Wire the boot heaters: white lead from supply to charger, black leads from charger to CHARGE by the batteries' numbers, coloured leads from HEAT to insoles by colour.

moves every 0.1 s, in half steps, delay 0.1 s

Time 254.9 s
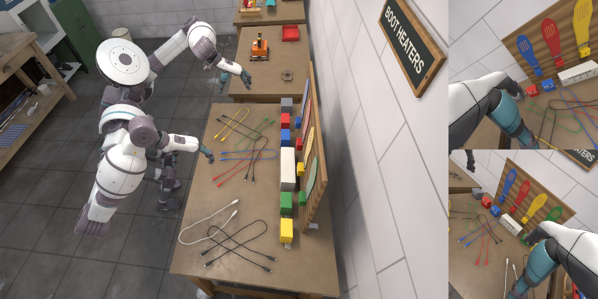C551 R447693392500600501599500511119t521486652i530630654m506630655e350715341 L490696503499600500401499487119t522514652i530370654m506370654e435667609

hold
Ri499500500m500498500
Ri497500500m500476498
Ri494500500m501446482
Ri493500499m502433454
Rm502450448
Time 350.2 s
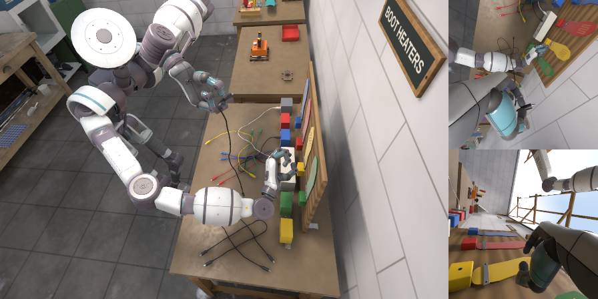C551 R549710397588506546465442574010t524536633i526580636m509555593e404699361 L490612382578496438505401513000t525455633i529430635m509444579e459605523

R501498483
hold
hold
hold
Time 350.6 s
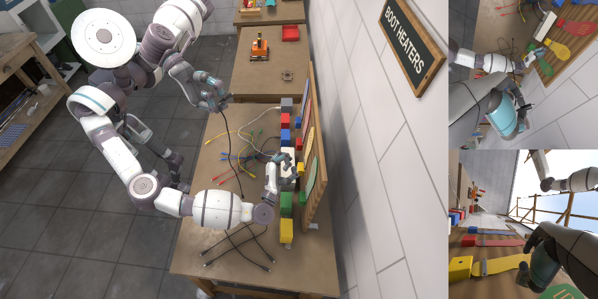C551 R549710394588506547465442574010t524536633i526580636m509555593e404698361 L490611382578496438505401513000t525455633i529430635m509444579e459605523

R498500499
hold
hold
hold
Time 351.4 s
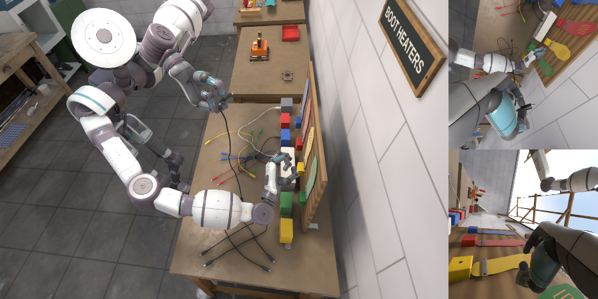C551 R549710393588506546465442574010t524536633i526580636m509555593e404698360 L490611382578496438505401513000t525455633i529430635m509444579e459605523

hold
hold
hold
R501500503 L500504500
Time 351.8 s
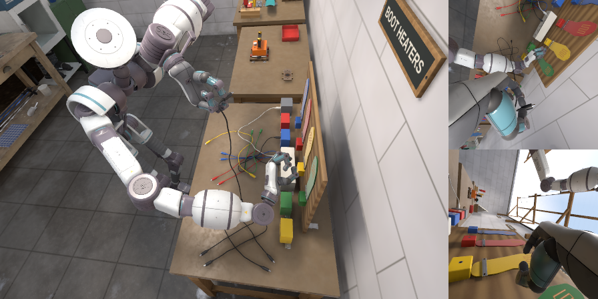C551 R549710393588506546465442574010t524536633i526580636m509555593e404698360 L490611382578496438505401513000t525455634i531431635m509444579e459605523

R500500509 L500524504
R503502519 L501552512
R505504533 L505590522e527526527
R508506545 L510616533502502501500t503490496i499511493e535536535
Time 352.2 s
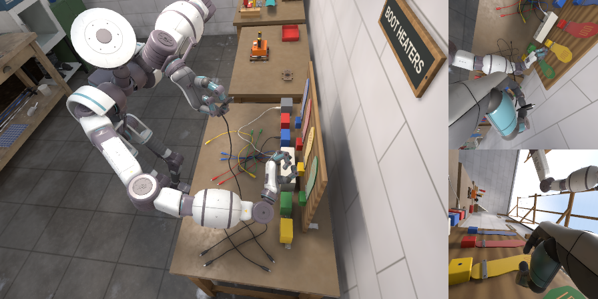C551 R549710396588506546465442574010t524536633i526580636m509555593e404699360 L489618383578496438505401513000t525455634i531431635m509444579e461607524

R508506550 L514628543506506505500t502494497i498507495m500500499e541544545
R508508552 L518622554510508507500t501495497i498506496e542548554
R506504551 L524612570516510509500t501494497e540546568
R506508551 L527604582519512511500t501492497i501507496e537548578
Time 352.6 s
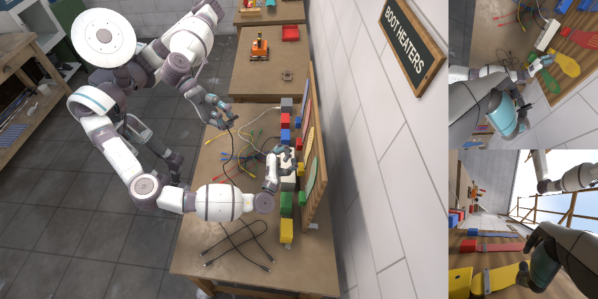C551 R551711406588506546465442574010t524536633i526580636m509555593e405700361 L492644392576501435508401508000t525456634i528430635m509444578e469615533

R507504549 L533590593524516515500t501494498i501506497e532544591
R506508551 L537586600528518517500t501492497i501507496e526544595
R507508549 L539576605530520516500t501491496i501508495e519540596
R507506549 L537572608535520515500t502490495i502510494m500500501e512538591
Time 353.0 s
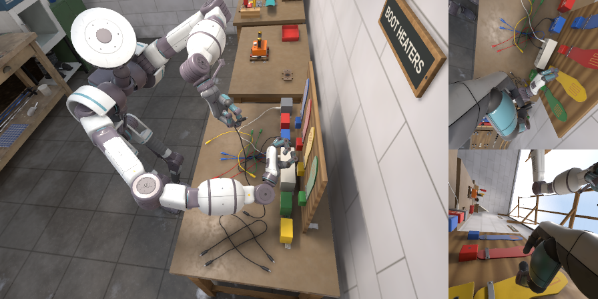C551 R552712416588506546465442574010t524536633i526580636m509555593e406701363 L499664411567519428517402490000t525456634i527430635m509444578e475624551

R507504549 L538566611537522514500t502489495i502511494e506534584
R506506551 L537566613539522515500t502488494i503512493e504534574
R507504549 L535562612540524513500e500528568
R507506549 L534564611541524512500t501488495i502512493e498524558
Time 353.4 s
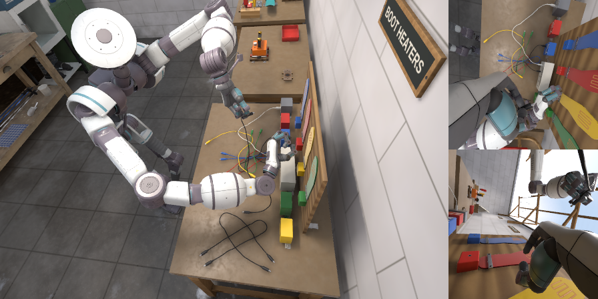C551 R553713426588506546465442574010t524536633i526580636m509555593e408703365 L505679434552543427523410463000t526455633i528430635m509444579e477632569

R507508549 L532568611542524508500e497522551
R507504549 L530570610541522505500e495518546
R505508548 L526574608541522505500e495518541
R504506550 L524576609540522505500e495522540
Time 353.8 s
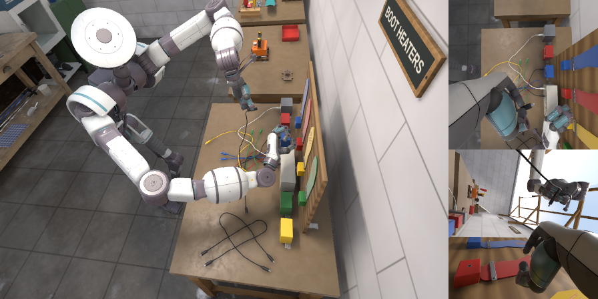C551 R555715437588506546465442574010t524536633i526580636m509555593e410704367 L510694457537565434519425437000t525455633i527430635m509444579e476637581

R507506549 L523580606539520502500e495522541
R508504550 L522584604535518500500e494522537
R507508549 L522588602531516499500e494526539
R507506549 L523590600529514498500e494528539
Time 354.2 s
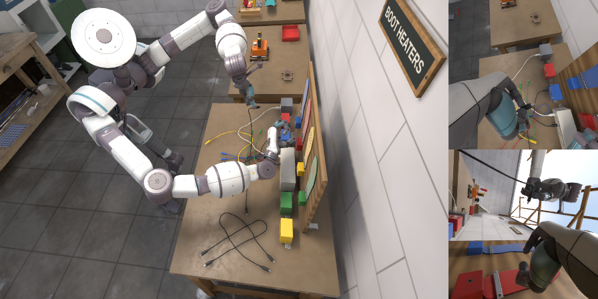C551 R556716447588507546465442574010t524536633i526580636m509555593e413706371 L514712479527580447509443418000t525455633i527430635m509444579e475642590

R506506551 L525596596523512497500e492534542
R507506549 L526600593519510497500
R507508549 L529604587512506499500
R508504550 L534604581507502499500
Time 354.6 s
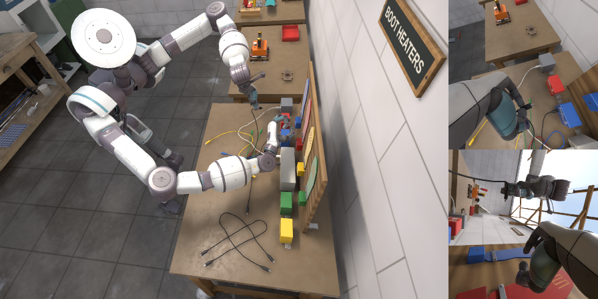C551 R557718457588507546465442574010t524536633i526580636m509555593e415709375 L519732499524587457501456410000t525455633i527430635m509444579e473650600

R506506551 L540610573e492550538
R506506551 L546612564503500499500e496544524
R507504549e509506515 L554612550e502542510
R507510547498500499500e516508523 L559612539e509546495
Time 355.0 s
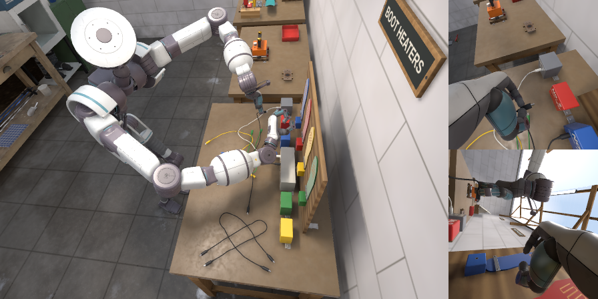C551 R559718467588506546465442574010t524536633i526580636m509555593e419711379 L527754514524588459500458409000t525455633i527430635m509444579e472660607

R508504545e515504524 L565598522e515542481
R506502540e512504523 L561584510e519536471
R503508528e507508514 L548564501e517528471
R502502516e505504509 L532536497
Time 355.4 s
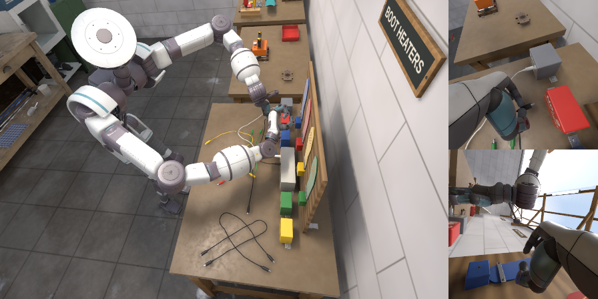C551 R560720476588507546465443575010t524536633i526580636m509555593e422712384 L539775519523588460500458409000t525455633i527430635m509444579e475669604

R499498506e502500505 L516512494
Re499500502
Lt501493497i502509494m500500499
Lt501496499i501506496
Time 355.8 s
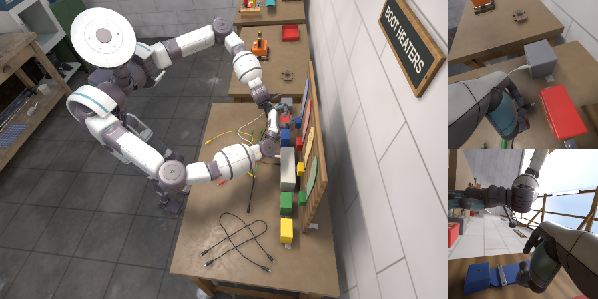C551 R560720478588506546465443575010t524536633i526580636m509555593e422712385 L542777518524588459500458409000t525455633i527430635m509444579e476670601

hold
hold
hold
L501498498
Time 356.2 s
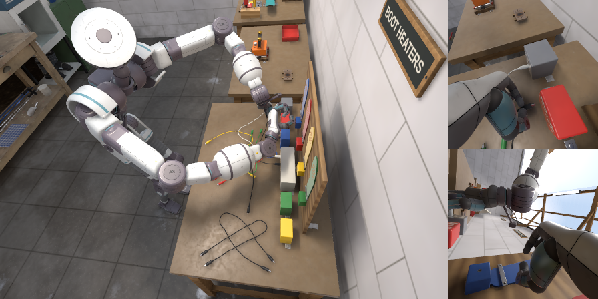C551 R560720478588506546465443575010t524536633i526580636m509555593e422713385 L542777518524588459500458409000t525456634i527430635m509444578e476671601

hold
R501500498
hold
hold
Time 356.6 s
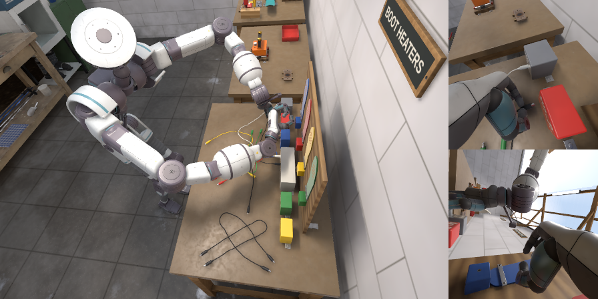C551 R560720477588506546465443574010t524536633i526580636m509555593e422713385 L542777518524588459500458409000t525456634i527430635m509444578e476671601

L506498501500508504500
L513498501500514509500
L515498500
L513500499
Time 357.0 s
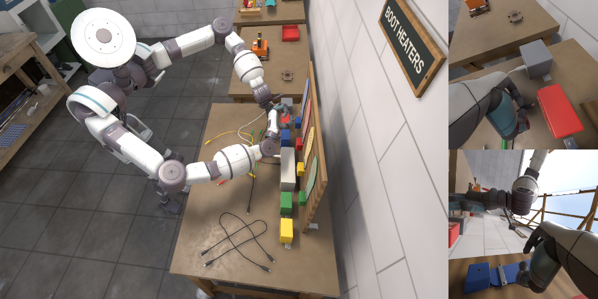C551 R560720477588506546465443575010t524536633i526580636m509555593e422713385 L544777518519589458497458409000t525456634i527430635m509444578e476670601

L510500498500502500500
L510500498
L512500499500500500500
L512500499
